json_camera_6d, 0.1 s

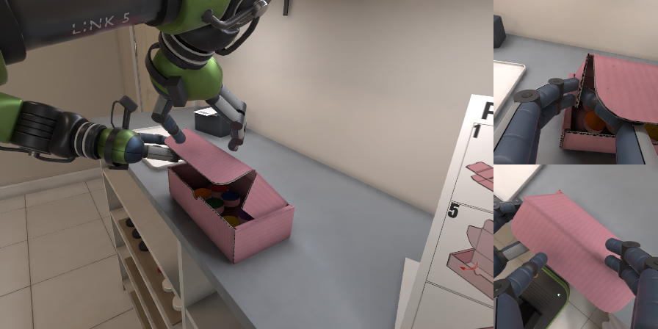R -64 -44 441, 10 59 80, 99 4 -16, 71, tips 0 -44 146, 12 44 147, -12 44 147. L -126 -26 562, 77 6 63, 59 29 -75, 0, tips 0 10 144, 12 -3 144, -12 -6 145. Base. Camera 313, 5 -91 -42
{"right": {"position": [-0.064, -0.044, 0.441], "rotation": [0.128, -0.805, 0.579, 0.987, 0.044, -0.156], "gripper": 0.071, "thumb": [0.000, -0.044, 0.146], "index": [0.012, 0.044, 0.147], "middle": [-0.012, 0.044, 0.147]}, "left": {"position": [-0.126, -0.026, 0.562], "rotation": [0.227, -0.955, -0.189, 0.595, 0.290, -0.750], "gripper": 0.000, "thumb": [0.000, 0.010, 0.144], "index": [0.012, -0.003, 0.144], "middle": [-0.012, -0.006, 0.145]}, "base": [0.000, 0.000, 0.000]}

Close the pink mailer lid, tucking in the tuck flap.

{"right": {"position": [-0.060, -0.037, 0.455], "rotation": [0.124, -0.805, 0.581, 0.988, 0.043, -0.151], "gripper": 0.071, "thumb": [0.000, -0.044, 0.146], "index": [0.012, 0.044, 0.146], "middle": [-0.012, 0.044, 0.147]}, "left": {"position": [-0.126, -0.024, 0.562], "rotation": [0.229, -0.955, -0.188, 0.595, 0.290, -0.749], "gripper": 0.000, "thumb": [0.000, -0.005, 0.136], "index": [0.012, 0.011, 0.136], "middle": [-0.012, 0.003, 0.140]}, "base": [0.000, 0.000, 0.000]}
